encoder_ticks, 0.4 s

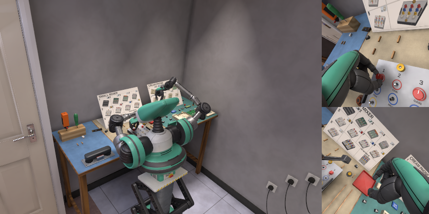R joints 152 79 -103 108 98 -86 21, 470 -334 291, 3 1 -100, 98 17 3, 13, tips 15 28 124, 15 67 126, 6 44 74, -10 41 66, -21 39 59. L joints 108 -10 -96 73 70 -110 128, 500 -108 55, 0 0 -100, -65 -76 0, 4, tips 15 -33 125, 15 -61 126, 6 -44 68, -10 -41 60, -21 -40 55. Torso joints 190. Base. Camera -785 764 1065, 66 -60 -45, -63 -77 8
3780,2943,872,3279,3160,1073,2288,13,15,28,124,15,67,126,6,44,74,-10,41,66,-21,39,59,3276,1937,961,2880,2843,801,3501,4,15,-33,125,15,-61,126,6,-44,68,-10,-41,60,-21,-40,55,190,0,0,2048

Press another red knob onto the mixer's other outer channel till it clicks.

3780,2943,872,3279,3160,1073,2288,12,15,28,124,14,66,126,6,43,74,-10,41,66,-21,39,60,3278,1937,962,2877,2843,800,3500,5,15,-32,125,15,-62,126,6,-44,67,-10,-41,59,-21,-40,54,190,0,0,2048
